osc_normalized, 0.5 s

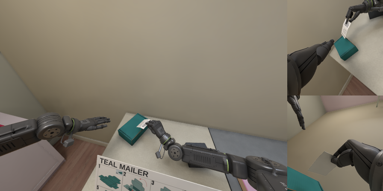R 522 -68 989, 77 52 -38, 31 21 93, 0, tips 12 36 103, 14 42 105, 5 38 52, -9 36 47, -18 35 43. L 465 203 1017, 7 -7 -99, -73 68 -10, 25, tips 46 -87 62, 23 -120 81, 4 -129 86, -14 -121 82, -33 -104 72. Base. Camera 142 -8 1452, 83 -8 -55, -10 -100 0

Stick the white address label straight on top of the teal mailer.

[-0.001, 0.001, 0.001, 0.000, 0.000, 0.000, 0.99, 0.007, -0.001, 0.006, 0.000, 0.000, 0.000, 0.000, 0.000, 0.000, 0.000, 0.000, 0.000, 0.000, 0.000, 0.000, -0.001, 0.001, 0.001, 0.000, 0.000, 0.000, 0.38, 0.000, 0.000, 0.000, 0.000, 0.000, 0.000, 0.000, 0.000, 0.000, 0.000, 0.000, 0.000, 0.000, 0.000, 0.000, 0.151, 0.001, 0.343]
